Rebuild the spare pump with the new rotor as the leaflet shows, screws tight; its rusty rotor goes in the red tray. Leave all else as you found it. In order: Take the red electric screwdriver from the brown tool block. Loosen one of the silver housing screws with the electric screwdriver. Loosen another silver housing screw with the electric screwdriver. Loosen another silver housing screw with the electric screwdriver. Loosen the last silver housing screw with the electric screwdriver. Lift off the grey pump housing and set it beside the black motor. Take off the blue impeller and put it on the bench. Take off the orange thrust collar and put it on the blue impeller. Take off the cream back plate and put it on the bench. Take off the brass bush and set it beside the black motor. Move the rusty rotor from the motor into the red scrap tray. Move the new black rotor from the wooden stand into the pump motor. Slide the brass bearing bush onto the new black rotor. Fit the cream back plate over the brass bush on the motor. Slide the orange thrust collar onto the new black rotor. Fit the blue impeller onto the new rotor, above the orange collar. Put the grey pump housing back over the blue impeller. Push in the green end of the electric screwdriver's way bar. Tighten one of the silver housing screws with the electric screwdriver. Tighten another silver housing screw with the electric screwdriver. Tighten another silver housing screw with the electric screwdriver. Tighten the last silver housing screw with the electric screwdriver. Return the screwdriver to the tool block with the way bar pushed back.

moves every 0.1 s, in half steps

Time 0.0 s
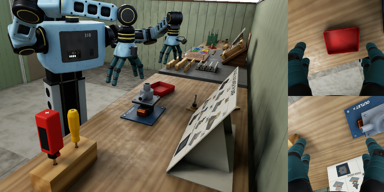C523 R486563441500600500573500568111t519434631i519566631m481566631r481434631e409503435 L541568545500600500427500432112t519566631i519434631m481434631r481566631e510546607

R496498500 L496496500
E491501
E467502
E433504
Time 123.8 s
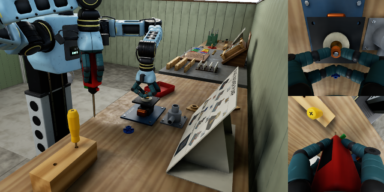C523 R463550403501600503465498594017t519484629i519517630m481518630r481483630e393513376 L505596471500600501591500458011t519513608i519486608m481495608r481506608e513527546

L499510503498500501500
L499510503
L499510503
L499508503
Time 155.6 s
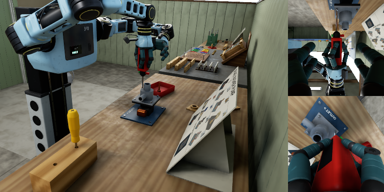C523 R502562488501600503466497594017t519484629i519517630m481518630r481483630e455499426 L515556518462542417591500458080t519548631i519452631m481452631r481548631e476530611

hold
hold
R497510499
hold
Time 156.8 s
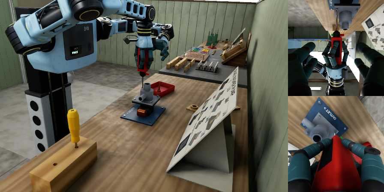C523 R502562488501600503466497594017t519484629i519517630m481518630r481483630e455499426 L515556518462542417591500458080t519548631i519452631m481452631r481548631e476530611

hold
hold
hold
R499508498500500500500
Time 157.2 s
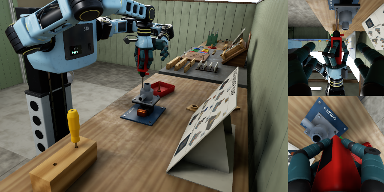C523 R502562488501600503464498593017t519484629i519517630m481518630r481483630e455499426 L515556518462542417591500458080t519548631i519452631m481452631r481548631e476530611

hold
hold
R498502496502500499500
R498494496503496501500
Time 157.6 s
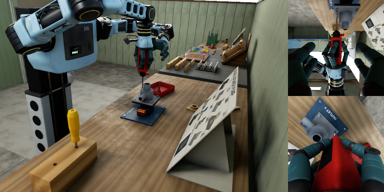C523 R502562488501600503462498593017t519484629i519517630m481518630r481483630e455499426 L515556518462542417591500458080t519548631i519452631m481452631r481548631e476530611

R500486496503490501500
R503480497502490499500
R513474494
R526474490499504498500
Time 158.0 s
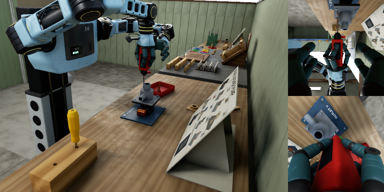C523 R504560487501600504458497591017t519484629i519517630m481518630r481483630e455499426 L515556518462542417591500458080t519548631i519452631m481452631r481548631e476530611

R549480482500512500500
R565486475500516500500
R568490465
R561494464
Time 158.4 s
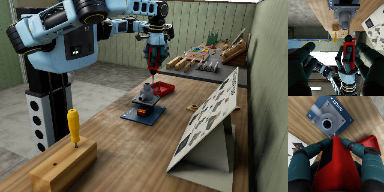C523 R516558483500600504465496593017t519484629i519517630m481518630r481483630e457501430 L515556518462542417591500458080t519548631i519452631m481452631r481548631e476530611

R541500470
R524506480
R508506490
hold
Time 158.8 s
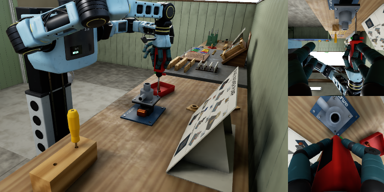C523 R520559480501600504465497594017t519484629i519517630m481518630r481483630e459504431 L515556518462542417591500458080t519548631i519452631m481452631r481548631e476530611

hold
hold
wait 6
R497498497
R497502497
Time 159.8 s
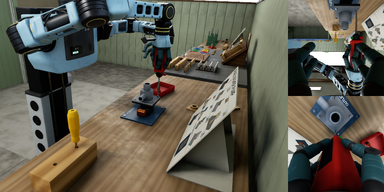C523 R521560479501600504465497594017t519484629i519517630m481518630r481483630e459504431 L515556518462542417591500458080t519548631i519452631m481452631r481548631e476530611

R495506498
R496510500
R496514500
R497510499
